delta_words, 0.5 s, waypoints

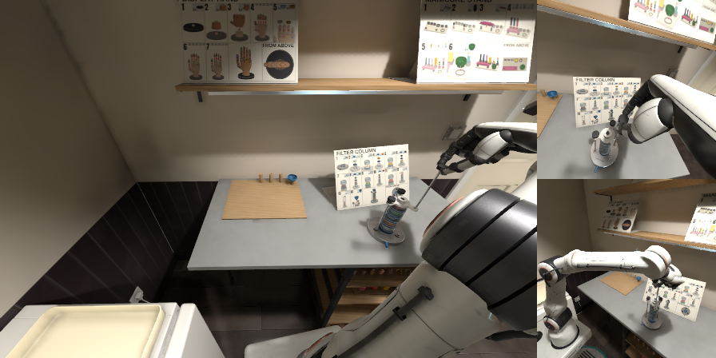R 544 281 473, -31 91 28, 39 -15 91, 9, tips 22 46 176, 22 89 178, 9 64 89, -15 61 80, -31 59 72. Base. Camera 1553, 0 57 82, 100 0 0

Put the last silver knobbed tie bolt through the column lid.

R right 2 down 8 away 7 tipnear 1 tipleft 1 close 9t502510497i501491498m500500500r500500500l501500500 B500500500
